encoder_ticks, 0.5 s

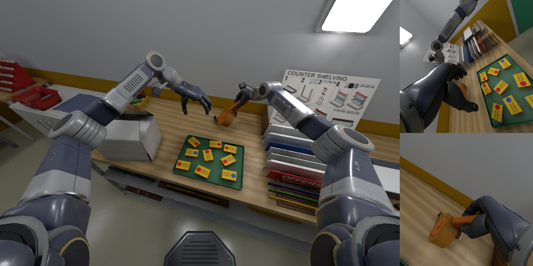R joints 30 81 -81 44 82 -42 21, 760 -217 200, 13 33 -94, 99 -7 12, 16, tips 16 30 124, 21 62 125, 4 61 125, -12 58 121, -28 60 109. L joints 19 87 -68 54 113 -82 -65, 579 15 294, 6 -16 -99, 14 98 -15, 83, tips 15 2 125, 21 -96 125, 4 -96 125, -12 -96 121, -27 -97 106. Torso joints 653. Base. Head 0 47. Camera 116 -2 663, 67 0 -74, 0 -100 0
2390,2971,1129,2546,2978,1566,2281,16,16,30,124,21,62,125,4,61,125,-12,58,121,-28,60,109,2265,3032,1280,2659,3330,1119,1308,83,15,2,125,21,-96,125,4,-96,125,-12,-96,121,-27,-97,106,653,0,0,2048,2048,2588

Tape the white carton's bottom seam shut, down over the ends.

2288,3096,1094,2468,2941,1416,2310,1,21,75,100,20,41,116,4,45,118,-12,52,119,-28,58,109,2266,3031,1279,2662,3329,1121,1309,83,15,2,125,21,-96,125,4,-96,125,-12,-96,121,-27,-97,107,655,0,0,2048,2049,2588
